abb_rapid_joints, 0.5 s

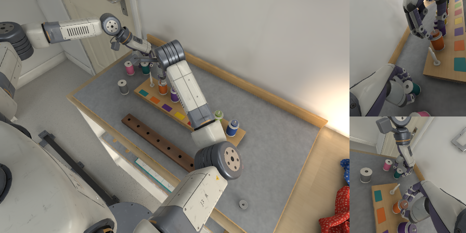R joints 66 2 -57 84 48 -80 22, 570 139 111, -3 5 -100, 71 71 1, 26, tips 14 25 125, 24 66 126, 6 66 125, -10 43 56, -22 41 51. L joints 88 58 -95 83 105 -49 -26, 629 299 56, 0 0 -100, -71 70 0, 30, tips 15 -23 125, 24 -68 126, 6 -67 126, -10 -40 66, -22 -39 60. Torso joints 657. Camera 167 -262 672, 43 37 -82, 63 -78 -2
T_ROB_R: MoveAbsJ [66.4,1.6,-56.7,83.6,48.5,-80.1,22.0], vmax, fine, tool0;
T_ROB_R: g_MoveTo 26.4;
T_ROB_R: Set_thumb [14.2,24.6,124.7];
T_ROB_R: Set_index [24.3,66.2,126.1];
T_ROB_R: Set_middle [6.0,65.8,124.8];
T_ROB_R: Set_ring [-9.9,42.9,56.1];
T_ROB_R: Set_little [-21.9,41.4,50.9];
T_ROB_L: MoveAbsJ [88.0,57.6,-94.9,82.9,105.2,-48.7,-26.1], vmax, fine, tool0;
T_ROB_L: g_MoveTo 29.7;
T_ROB_L: Set_thumb [14.8,-22.7,124.8];
T_ROB_L: Set_index [23.8,-67.5,125.9];
T_ROB_L: Set_middle [5.8,-67.3,126.2];
T_ROB_L: Set_ring [-10.1,-40.3,66.1];
T_ROB_L: Set_little [-21.5,-39.1,59.8];
Set_torso [656.5];

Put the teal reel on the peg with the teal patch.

T_ROB_R: MoveAbsJ [66.1,9.1,-53.1,94.8,52.2,-86.5,23.2], vmax, fine, tool0;
T_ROB_R: g_MoveTo 32.5;
T_ROB_R: Set_thumb [15.2,23.1,124.8];
T_ROB_R: Set_index [23.3,71.2,125.1];
T_ROB_R: Set_middle [6.0,71.1,125.0];
T_ROB_R: Set_ring [-9.9,41.3,64.3];
T_ROB_R: Set_little [-21.6,38.9,58.3];
T_ROB_L: MoveAbsJ [89.6,57.9,-94.3,83.7,104.9,-50.6,-24.8], vmax, fine, tool0;
T_ROB_L: g_MoveTo 13.3;
T_ROB_L: Set_thumb [15.2,-31.9,122.3];
T_ROB_L: Set_index [22.8,-63.0,124.6];
T_ROB_L: Set_middle [6.4,-62.9,124.4];
T_ROB_L: Set_ring [-10.1,-40.2,63.1];
T_ROB_L: Set_little [-20.5,-39.1,56.8];
